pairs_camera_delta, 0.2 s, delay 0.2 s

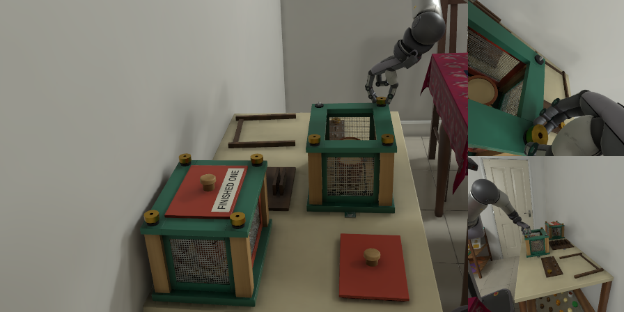R 357 -139 1314, 8 89 44, -77 -22 59, 18, tips 12 23 104, 20 53 105, 5 54 105, -9 33 53. Base. Camera 661, -9 -89 -44

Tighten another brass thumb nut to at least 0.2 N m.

position x=+0 y=+0 z=-1 rotation rx=+0.8 ry=+10.1 rz=+4.9 grip=-15 thumb thumb_x=+3 thumb_y=+25 thumb_z=-10 index index_x=-2 index_y=-12 index_z=-4 middle middle_x=+0 middle_y=-13 middle_z=-6 ring ring_x=+0 ring_y=+0 ring_z=-3 | base forward=+0 left=+0 turn_left=+0.0
